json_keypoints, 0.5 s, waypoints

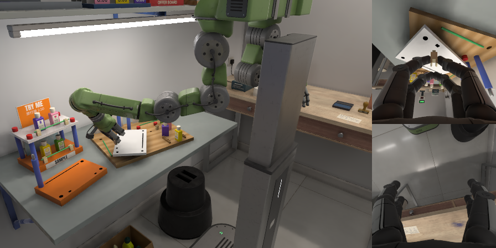R 10 -592 126, 0 0 -100, 97 -24 0, 126, tips 18 -74 147, 18 74 147, -18 74 147, -18 -74 147. L 435 346 113, 4 -56 -83, 100 4 2, 7, tips 18 11 146, 18 -12 146, -18 -6 145, -18 4 145. Base. Camera -438 958 677, 57 -70 -44, -77 -64 2
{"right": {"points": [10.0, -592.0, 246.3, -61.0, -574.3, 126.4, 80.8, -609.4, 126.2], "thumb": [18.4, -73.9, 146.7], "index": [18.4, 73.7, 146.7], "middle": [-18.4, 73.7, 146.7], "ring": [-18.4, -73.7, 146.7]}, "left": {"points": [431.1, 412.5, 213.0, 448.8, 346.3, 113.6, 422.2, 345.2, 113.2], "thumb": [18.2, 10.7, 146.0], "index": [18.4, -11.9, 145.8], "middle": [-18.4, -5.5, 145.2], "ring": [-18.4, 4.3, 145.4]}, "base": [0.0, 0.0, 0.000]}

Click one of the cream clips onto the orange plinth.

{"right": {"points": [9.2, -591.3, 246.8, -61.4, -574.3, 126.6, 80.9, -607.8, 127.1], "middle": [-18.4, 73.6, 146.7], "ring": [-18.4, -73.6, 146.7]}, "left": {"points": [384.6, 538.0, 188.0, 406.4, 473.3, 88.9, 386.7, 469.8, 88.8], "thumb": [18.2, -14.4, 132.0], "index": [18.4, 23.1, 123.8], "middle": [-18.4, 27.7, 123.2], "ring": [-18.4, -28.7, 122.4]}, "base": [0.1, -0.1, 0.000]}
